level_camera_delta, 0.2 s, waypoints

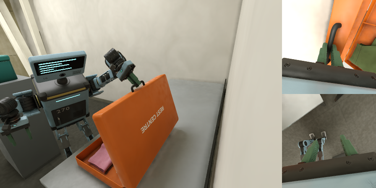R -675 473 590, 0 100 0, -75 0 -66, 59. L -35 234 701, 63 67 -39, -57 74 36, 12. Base. Camera 678, -3 39 92, 100 7 0

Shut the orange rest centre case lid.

R501500499 L520503488501497501497 B481491500
